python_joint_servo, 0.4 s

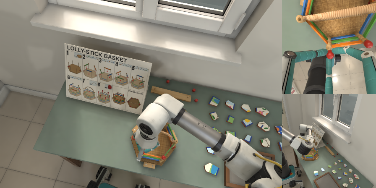R joints 53 38 -80 116 -115 92 16, 301 -64 130, -12 0 -99, -50 -86 6, 12, tips 0 -10 199, 12 7 199, -12 7 199. Torso joints 458. Base. Camera 115 -75 972, 46 12 -88, 36 -93 6
arm.servo_j([0.932, 0.665, -1.404, 2.032, -2.015, 1.604, 0.281])
arm.gripper.move(0.012)
arm.move_thumb(0.000, -0.010, 0.199)
arm.move_index(0.012, 0.007, 0.199)
arm.move_middle(-0.012, 0.007, 0.199)
torso.move(0.458)
base.move(0.000, 0.000, 0.000)

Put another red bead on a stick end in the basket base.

arm.servo_j([0.929, 0.662, -1.406, 2.019, -2.020, 1.596, 0.273])
arm.gripper.move(0.000)
arm.move_thumb(0.000, 0.001, 0.195)
arm.move_index(-0.004, -0.003, 0.192)
arm.move_middle(0.004, 0.000, 0.193)
